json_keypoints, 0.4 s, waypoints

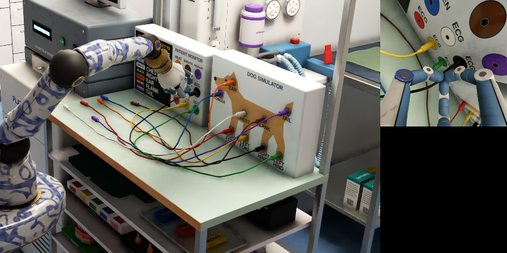R 630 -73 115, 65 6 -76, 45 -84 32, 3, tips 0 -9 134, 8 4 132, -9 6 134. Base. Camera -543 -1580 842, 57 72 -40, 80 -60 5
{"arm": {"points": [552.1, -79.9, 206.1, 624.6, -63.2, 111.2, 634.9, -82.4, 118.5], "thumb": [0.0, -8.6, 133.6], "index": [8.2, 4.4, 132.0], "middle": [-8.6, 5.9, 133.7]}, "base": [0.0, 0.0, 0.000]}

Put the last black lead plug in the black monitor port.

{"arm": {"points": [557.4, -80.3, 205.4, 630.6, -64.9, 111.1, 639.6, -81.6, 117.4], "thumb": [0.0, -6.3, 131.3], "index": [7.9, 4.3, 131.7], "middle": [-6.6, 3.6, 132.0]}}
